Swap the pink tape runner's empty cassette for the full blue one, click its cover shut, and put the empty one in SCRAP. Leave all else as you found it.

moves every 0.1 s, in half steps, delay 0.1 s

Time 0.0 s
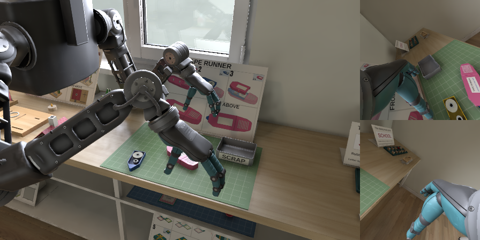C528 R509594367501600500593499463096t515488623i521606624m504606625r487607622e407587353 L521610477500600499407501537096t515512623i521394624m504394625r487393622e451622536

hold
R500498500 L500498500
R500490500e500492500 L500490500e500492500
R500482500e500480500 L500482500e500480500
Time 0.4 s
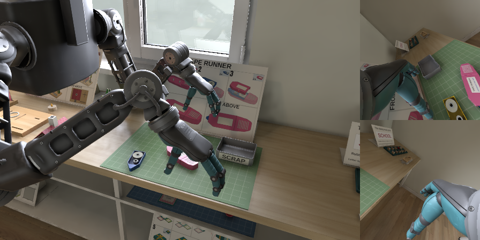C528 R509594367501600500593499463096t515488623i521606624m504606625r487607622e407587353 L521610477500600499407501537096t515512623i521394624m504394625r487393622e451622536

R500472500e500472500 L500472500e498472501
R500466500e500464500 L500466500e498464501
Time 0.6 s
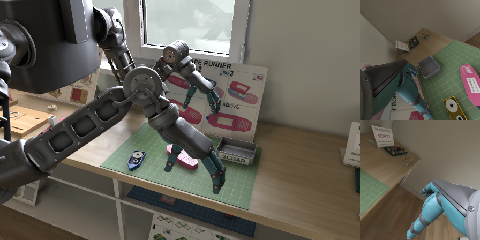C528 R509592367501600500593499463096t515488623i521606624m504606625r487607622e407585353 L521607477501600499407501537096t515512623i521394624m504394625r487393622e451620536

R500458500e500458500 L500458500e502458499
R500450500e502456499 L500450500e505456497
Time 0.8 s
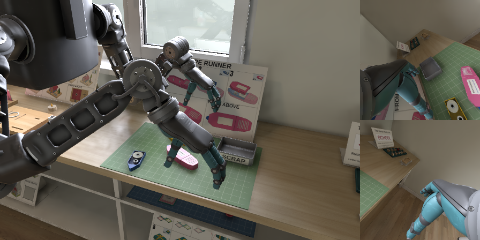C528 R509588367501600500593499463096t515488623i521606624m504606625r487607622e407581353 L520604477500600499407501537096t515512623i521394624m504394625r487393622e451616536

R500450500e504456500 L500450500e507456496
R502452499e503456501 L500452500e505458497
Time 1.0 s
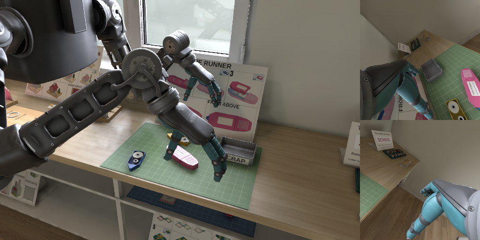C528 R509583367501600500593499463096t515488623i521606624m504606625r487607622e407576353 L520598477500600499407501537096t515512623i521394624m504394625r487393622e452612536

R500456500e502458499 L500458500e502458499
R500462500e500460500 L500462500e498460501
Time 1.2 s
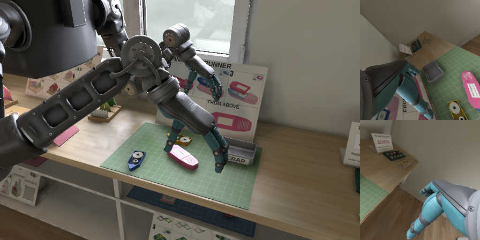C528 R509578367501600500593499463096t515488623i521606624m504606625r487607622e407571353 L520593477500600499407501537096t515512623i521394624m504394625r487393622e452607535

R500462500e498460501 L500462500e498460501
R500460500e500460500 L500458500e500458500
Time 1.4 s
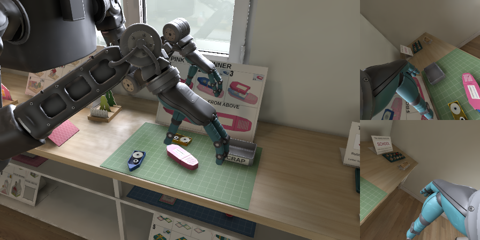C528 R509573367501600500593499463096t515488623i521606624m504606625r487607622e407567353 L521589477500600499407501537096t515512623i521394624m504394625r487393622e452603535

R500458500e500458500 L500460500e500458500
R500458500e500458500 L500458500e500460500
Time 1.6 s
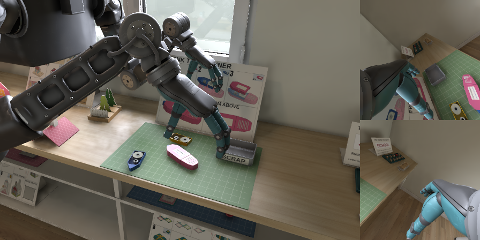C528 R509569367501600500593499463096t515488623i521606624m504606625r487607622e407562353 L520584477500600499407501537096t515512623i521394624m504394625r487393622e452598535

R500460500e500460500 L500460500e500460500
R500462500e498460501 L502460499e500460500
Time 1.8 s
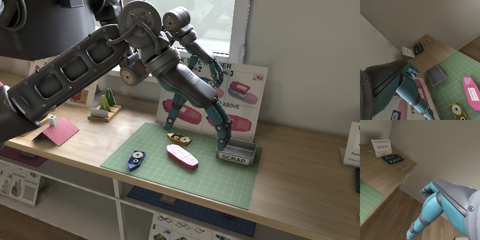C528 R509564367501600500593499463096t515488623i521606624m504606625r487607622e407558353 L520580477500600499407501537096t515512623i521394624m504394625r487393622e452594535

R500460500e500460500 L500460500e500458500
R500458500e500458500 L500460500e498458501
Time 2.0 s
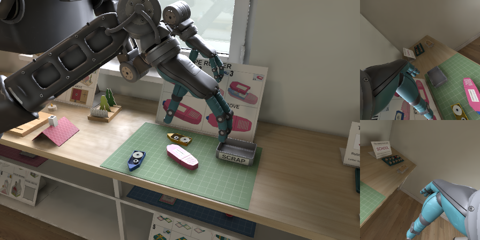C528 R509560367501600500593499463096t515488623i521606624m504606625r487607622e407554353 L521575477500600499407501537096t515512623i521394624m504394625r487393622e452589535

R500458500e500458500 L500458500e500458500
R500460500e500460500 L500460500e498460501
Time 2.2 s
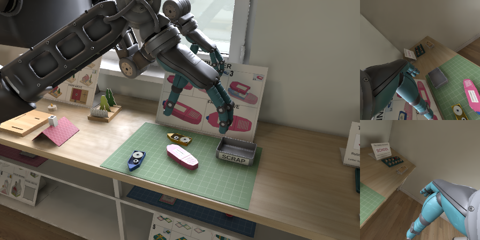C528 R509555367501600500593499463096t515488623i521606624m504606625r487607622e407549353 L521571477500600499407501537096t515512623i521394624m504394625r487393622e452585535

R500460500e500460500 L500460500e500460500
R500458500e500460500 L500460500e500460500
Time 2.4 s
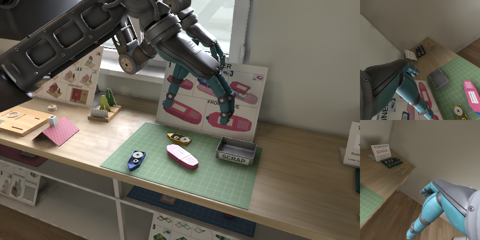C528 R509551367501600500593499463096t515488623i521606624m504606625r487607622e407545353 L521566477500600499407501537096t515512623i521394624m504394625r487393622e452580535

R500458500e500458500 L500458500e500460500
R500460500e500458500 L500460500e500458500
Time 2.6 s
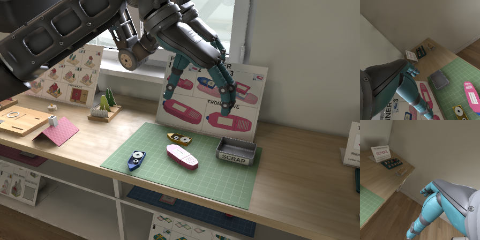C528 R509547367501600500593499463096t515488623i521606624m504606625r487607622e407540353 L521562477500600499407501537096t515512623i521394624m504394625r487393622e452576535

R500460500e500458500 L500458500e500458500
R500460500e500460500 L500460500e498458501
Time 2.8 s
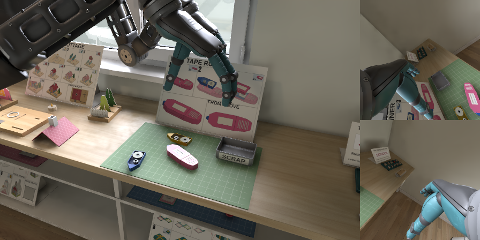C528 R509542367501600500593499463096t515488623i521606624m504606625r487607622e407536353 L521557477500600499407501537096t515512623i521394624m504394625r487393622e452571535

R500460500e500458500 L500460500e498458501
R500460500e500458500 L500460500e498458501
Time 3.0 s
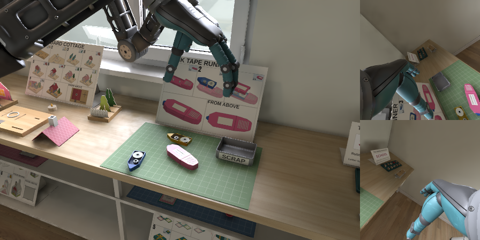C528 R509538367501600500593499463096t515488623i521606624m504606625r487607622e407531353 L521553477501600499407501537096t515512623i521394624m504394625r487393622e452567535

R500460500e500458500 L500460500e498458501
R500464500e497460499 L500464500e495460503
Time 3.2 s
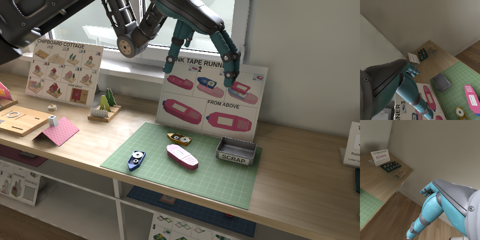C528 R509533367501600500593499463096t515488623i521606624m504606625r487607622e407526353 L521549477500600499407501537096t515512623i521394624m504394625r487393622e452562535

R500472500e496466500 L500472500e493464504
R500482500e498478501 L500482500e495476503
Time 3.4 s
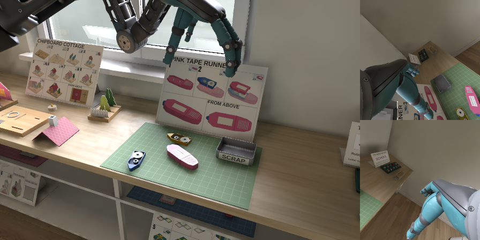C528 R509529367501600500593499463096t515488623i521606624m504606625r487607622e407522353 L521545477501600499407501537096t515512623i521394624m504394625r487393622e452558536

R500492500 L500492500
hold
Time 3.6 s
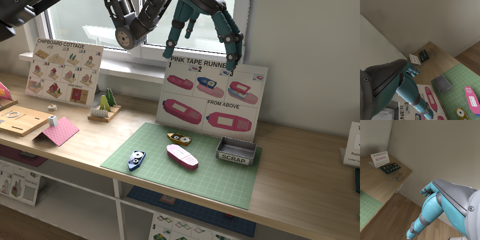C528 R509527367501600500593499463096t515488623i521606624m504606625r487607622e407519353 L521543477500600499407501537096t515512623i521394624m504394625r487393622e451555536

hold
hold
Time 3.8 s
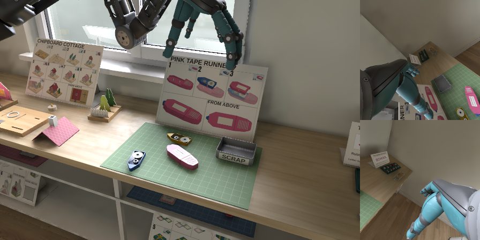C528 R509527367501600500593499463096t515488623i521606624m504606625r487607622e407519353 L521542477500600499407501537096t515512623i521394624m504394625r487393622e451555536

hold
hold
B506500500
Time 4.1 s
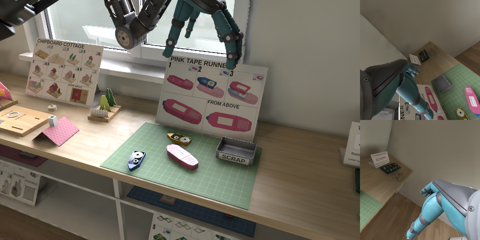C528 R509527367501600500593499463096t515488623i521606624m504606625r487607622e407519353 L521542477500600499407501537096t515512623i521394624m504394625r487393622e451555536

B518500500
B534500500
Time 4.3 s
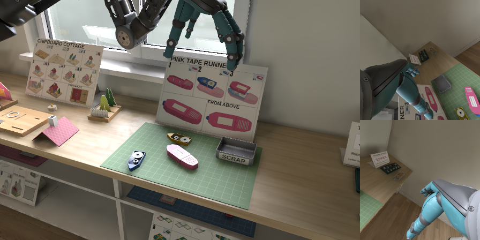C528 R510527367501600500593499463096t515488623i521606624m504606625r487607622e407519353 L522543477500600499407501537096t515512623i521394624m504394625r487393622e452555536

B547500500
B554500500
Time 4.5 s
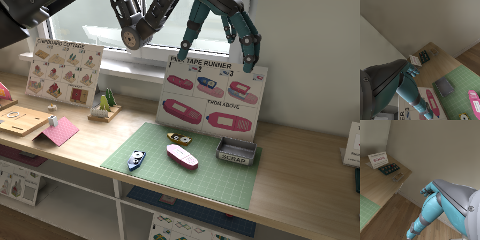C528 R518527364501600500593499463096t515488623i521606624m504606625r487607622e413519351 L530542474500600499407501537096t515512623i521394624m504394625r487393622e458555533

B555500500
B551499500
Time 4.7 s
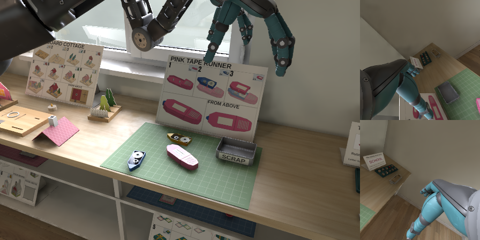C528 R529527359501600500593499463096t515488623i521606624m504606625r487607622e424519346 L541542469501600499407501537096t515512623i521394624m504394625r487393622e469555529

B541499500
B527500500
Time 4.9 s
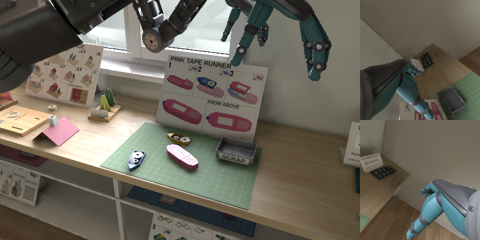C528 R539527355501600500593499463096t515488623i521606624m504606625r487607622e435519342 L551542465501600499407501537096t515512623i521394624m504394625r487393622e479555524

B511501500
hold
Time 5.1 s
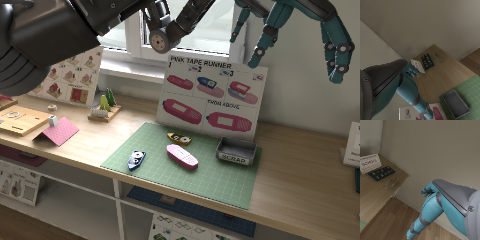C528 R544527353501600500593499463096t515488623i521606624m504606625r487607622e441519339 L556542463501600499407501537096t515512623i521394624m504394625r487393622e486555522

hold
hold
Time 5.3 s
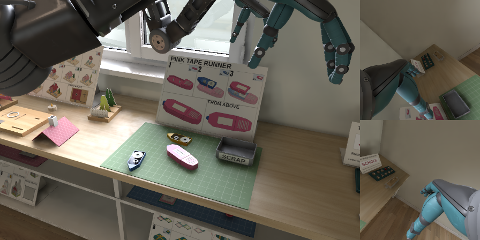C528 R544527354501600500593499463096t515488623i521606624m504606625r487607622e442519339 L555542464500600499407501537096t515512623i521394624m504394625r487393622e486555522

hold
hold
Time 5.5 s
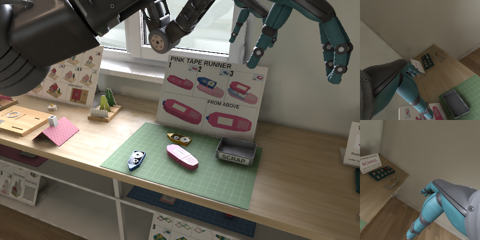C528 R543527354501600500593499463096t515488623i521606624m504606625r487607622e441519339 L555542463500600499407501537096t515512623i521394624m504394625r487393622e486555522

hold
R495512512500496500500t500511501i500489501m500488500r500488500 Lt500489501i500511501m500512500r500512500
R488526526500492500500
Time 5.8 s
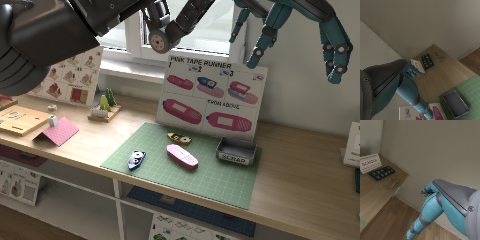C528 R543527354501600500593499463096t515488623i521606624m504606625r487607622e441519339 L555542463500600499407501537096t515512623i521394624m504394625r487393622e486555522

R481542542502488499500t500513501i500487501m500488500r500489500 Lt500487501i500513501m500512500r500512500
R475552552502484499500t500508500m500494500r500495500 Lt500491500i500507500m500506500r500506500
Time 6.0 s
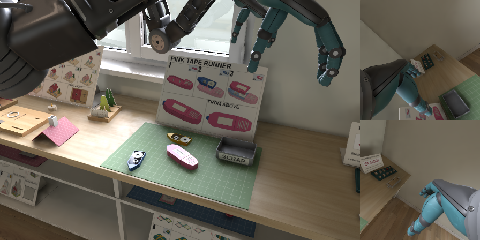C528 R542530356501600500594499466085t515496624i521596626m504597625r488597622e440521340 L555542463500600499407501537085t515504624i521404626m504403625r488402622e486555522

R469566565503478501500t500512501i500494501r500494500 Lt500488501i500506501r500506500
R466574576503476501500t500504500i500497500m500496500r500496500 L499502498500502500500t500496500i500503500m500504500
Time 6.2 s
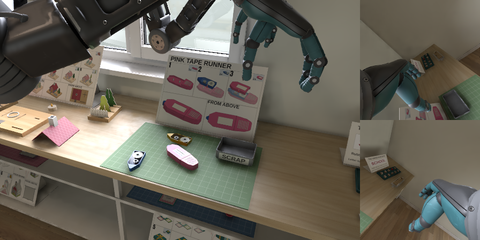C528 R540535362501600500596499471075t515502624i521592626m504593625r488594622e436523340 L555542463500600499407501537075t515498625i521409626m504407625r488407622e486555522

R464578580502474499500t500502500m500495500r500495500 L495512496500510500500t500498500i500503500m500505500r500505500e501498525
R464580580502474499500i500499499 L489526493499520498500i500501499e499496549
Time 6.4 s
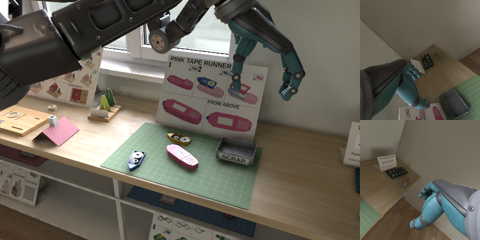C528 R536543370501600501598499480067t515508625i521589626m504591625r488590622e432526341 L555542463500600499407501537067t515492625i521411626m504409625r488410622e486555522

R464580580504476500500t500504500m500499500 L482544490499530498500t500496500i500501500m500502500e485500558
R465580582504476500500t501521498i500490500m500495499 L479556484498540497500t501479498i500509500m500505499e471502552
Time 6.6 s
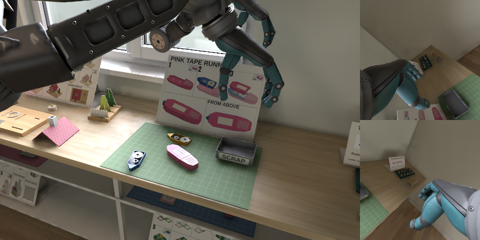C528 R532552378501600502599499490066t515507625i521588626m504588625r488588622e428529343 L554545462501600499410501544065t515493625i521413626m504412625r488413622e486554527

R462580581503474501500t500505500i500497500m500498500 L474568480498552497500t500494500i500504500m500502500
R462580581503474501500t500495500i500501500m500499500 L471580478496560498500t500505500i500499500m499500500
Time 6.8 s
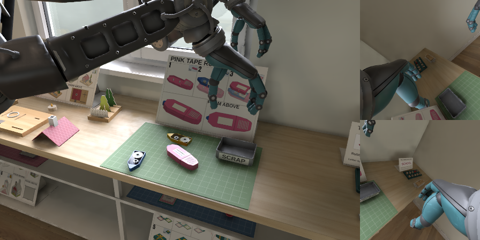C528 R529561387501600503600499499059t515512625i521586625m504587625r488587622e424532345 L552551461502600499418502556059t515488625i521414626m504414625r488413622e483555533

R464580580503474501500m500502501 L468584477495564496500m500498500
R464580580503474501500i500503500m500502500 L468584477495564496500
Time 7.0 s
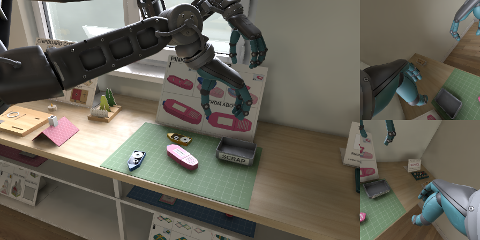C528 R525570396500600504600499509055t515515625i521584626m504585625r488587622e421535347 L549559458503600497432504573053t515484625i521417626m504415625r488413622e480554539

R464578580503474501500 L470584476495564499500
R465578579503476501500 L469584475495564499500
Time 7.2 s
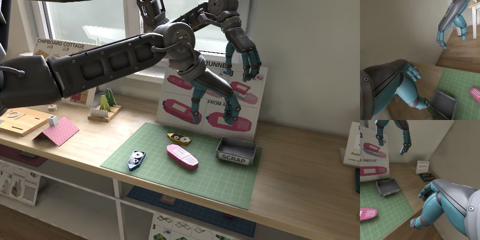C528 R521578405500600505598499519063t515508625i521587625m504586626r488587622e419537350 L546568456504600495452506587063t515492625i521414626m504414625r488413622e479553545

R465578579503476501500 L470584476495564499500e519492512
R464580580504474500500 L470584476493564500500e524494497
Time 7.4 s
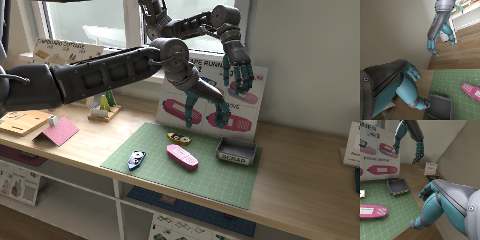C528 R517587414499600505596500528065t515507625i521587626m504587625r488587622e418540353 L542578453503600493474507596064t515492625i521414626m504414625r488413622e481551548

R464580580503474501500 L471584475494564501500e531496486
R464580580503476501500 L472584477494562501500e536498471
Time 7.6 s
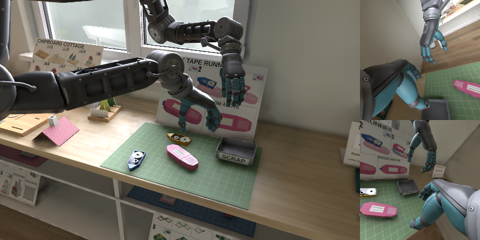C528 R513596422498600506593499537065t515507625i521587626m504587625r488587622e418543357 L539587450501600491498509600064t515492625i521414626m504414625r488413622e483551548

R465578579503476501500 L472584477494562501500e537500460
R463578578503476501500 L471584475494564501500e540502446
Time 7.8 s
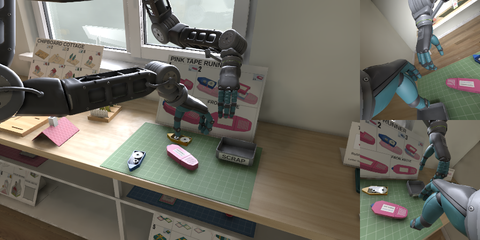C528 R509605431497600507589499546065t515507625i521587626m504587625r488587622e418546361 L536596447499599489521511597064t515492625i521414626m504414625r488413622e487550545

R466574576503476501500 L470582473497564502500e542500433
R469570570503478501500 L471582475497564502500e540498423
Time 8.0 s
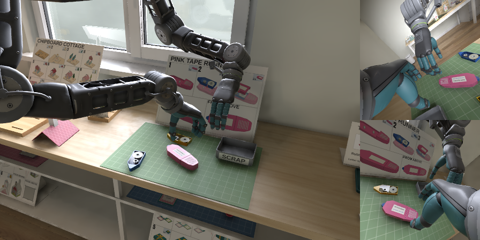C528 R505613440496600507584499554065t515507625i521587626m504587625r488587622e419548365 L532605444495599487543513589064t515492625i521414626m504414625r488413622e492550539

R477562551501484502500 L474580476497560502500
R483554534500488500500 L474576480497554502500
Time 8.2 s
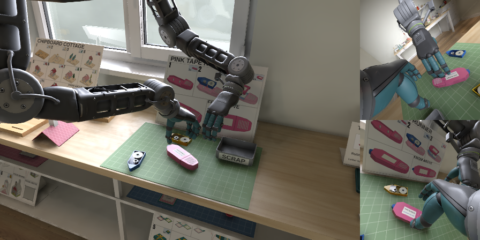C528 R502621448495600507580499561065t515507625i521587626m504587625r488587622e421550369 L529614442491599488563515576064t515492625i521414626m504414625r488413622e496550531

R491542517 L475566494498538501500
R499530505 L476556507499522503500
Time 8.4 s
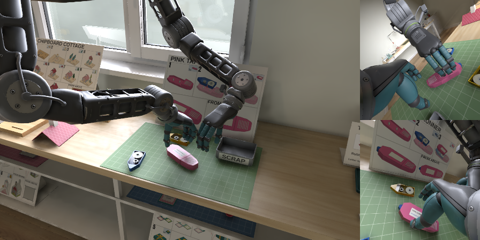C528 R500627452495600507577500564065t515507625i521587626m504587625r488587622e423552372 L526623439488599489577516561064t515492625i521414626m504414625r488413622e500549521

L482542513501510502500
R499504498 L490526511
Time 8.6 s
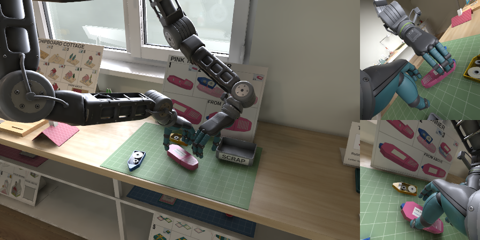C528 R500631452495600507576499565065t515507625i521587626m504587625r488587622e423552374 L523629440486598489583517554064t515492625i521414626m504414625r488413622e500549517

L494512506
hold
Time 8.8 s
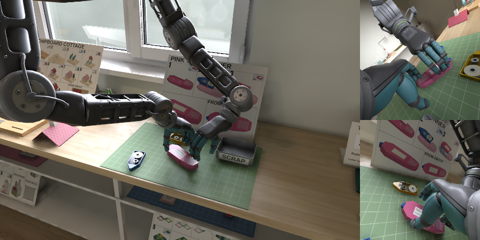C528 R500631452495600507576499565065t515507625i521587626m504587625r488587622e423552374 L522632441486598490583517553064t515492625i521414626m504414625r488413622e500549516

hold
L502500499
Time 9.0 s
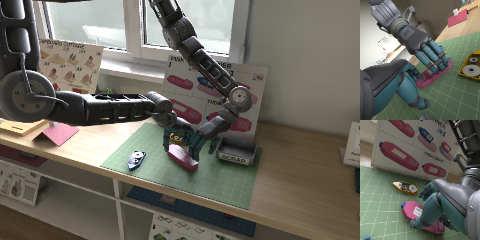C528 R500631452495600507576499565065t515507625i521587626m504587625r488587622e423552374 L522633441486599490583517553064t515492625i521414626m504414625r488413622e500549516

hold
hold
R503502501501500502500 L496500493
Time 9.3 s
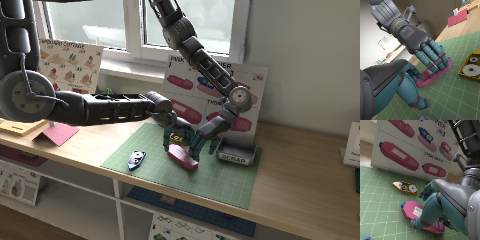C528 R500631452495600507576499565065t515507625i521587626m504587625r488587622e423552374 L522633441486599490583517553064t515492625i521414626m504414625r488413622e500549516

R505504501504500502500 L492500486498500501500
L493500488
